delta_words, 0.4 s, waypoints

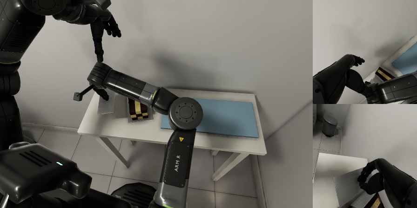R -285 593 462, 8 100 4, -71 3 71, 18, tips 15 31 124, 24 64 125, 6 64 125, -10 43 56, -22 42 51. L -165 302 423, 0 100 0, -28 0 -96, 96, tips 15 12 123, 21 -106 124, 4 -106 125, -13 -107 122, -28 -104 102. Base. Camera 742, -7 83 56, 100 8 0

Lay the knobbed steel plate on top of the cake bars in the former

R right 101 away 17 ccw 2 tipright 4 close 15t502522492i498489496m500490496r500500500l500500500 L up 1 B500500500
